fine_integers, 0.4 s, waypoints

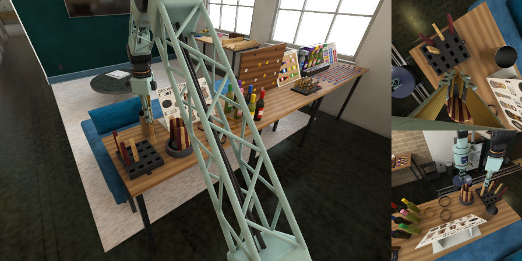R 914 -152 244, 2 1 -100, 78 -63 1, 8. Base. Camera 50 159 810, 65 -47 -59, -59 -81 0
91387,-15239,24446,28354,13523,265,843,0,0,0

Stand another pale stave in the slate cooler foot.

84621,-22722,23539,29719,10144,-18,0,-4,-5,-1
